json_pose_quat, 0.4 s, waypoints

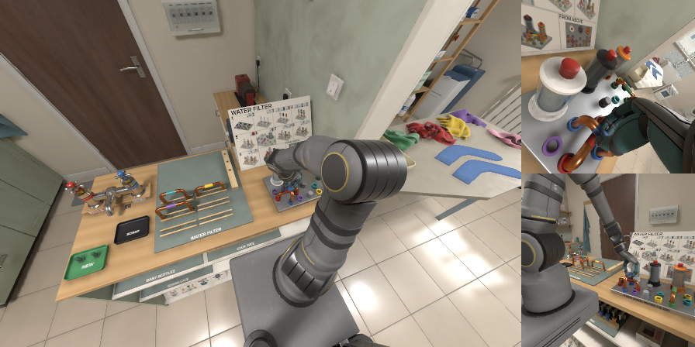R 366 -116 940, -4 15 -99, 9 -98 -15, 8, tips 13 29 104, 19 49 105, 3 49 105. Base. Head -19 51. Camera 11 134 1546, 60 -20 -78, -32 -95 0
{"arm": {"position": [0.366, -0.116, 0.940], "rotation": [0.077, -0.996, -0.044, 0.014], "gripper": 0.008, "thumb": [0.013, 0.029, 0.104], "index": [0.019, 0.049, 0.105], "middle": [0.003, 0.049, 0.105]}, "base": [0.000, 0.000, 0.000], "head": [-0.330, 0.890]}

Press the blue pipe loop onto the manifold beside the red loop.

{"arm": {"position": [0.365, -0.115, 0.931], "gripper": 0.000, "thumb": [0.017, 0.065, 0.084], "index": [0.016, 0.027, 0.093], "middle": [0.005, 0.034, 0.097]}}
